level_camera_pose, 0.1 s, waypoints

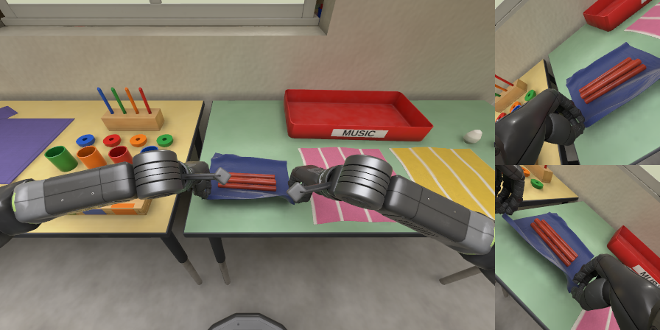R 127 448 293, -8 100 -1, -24 -1 97, 0, tips 15 45 122, 21 56 125, 4 55 124, -13 52 122, -27 54 109. L -114 452 312, 7 100 -3, -5 -2 -100, 0, tips 15 -43 123, 21 -55 125, 4 -53 125, -12 -50 121, -28 -52 110. Base. Head 0 40. Camera 513, 0 74 68, 100 0 0
R532612323492600499476499597000t500500500i500500500m500500500r500500500l500500500 L472613328507600497495498400000t500500500i500500500m500500500r500500500l500500500 B500500500 E500500

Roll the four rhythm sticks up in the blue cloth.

R532607331492600495486504599000t501505498i499495499r500501500l499501500 L472608335505600500497501400000t501492497i499506498m500501500l501498500 E504500
